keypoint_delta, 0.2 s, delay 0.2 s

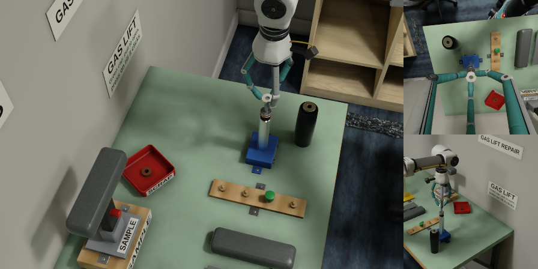R 121 930 790, 0 100 0, -78 0 -62, 21, tips 0 -16 199, 16 9 199, -14 8 199. Camera 1160, -3 80 59, 100 3 0

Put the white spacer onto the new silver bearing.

R499529501489499491512499510t500511496i485492494m515491494
